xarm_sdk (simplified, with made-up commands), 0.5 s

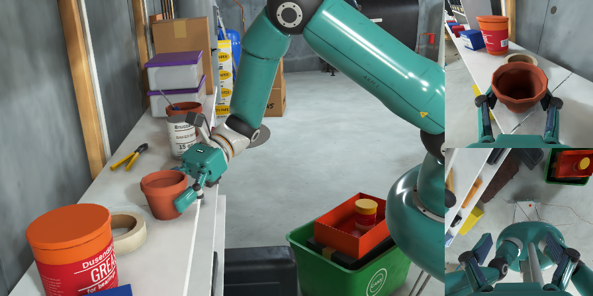R 364 73 1162, 0 0 -100, 0 -100 0, 96. L 400 559 932, -9 95 -29, 100 10 0, 70. Camera -175 921 1257, 71 -62 -34, -68 -73 -7
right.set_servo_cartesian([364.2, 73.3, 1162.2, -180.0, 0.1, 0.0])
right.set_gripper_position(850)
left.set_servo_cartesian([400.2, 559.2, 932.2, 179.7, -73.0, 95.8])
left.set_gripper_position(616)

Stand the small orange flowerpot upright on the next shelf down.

right.set_servo_cartesian([364.2, 73.4, 1162.3, -180.0, 0.0, 0.0])
left.set_servo_cartesian([396.6, 526.0, 948.7, 178.7, -73.8, 94.7])
left.set_gripper_position(531)
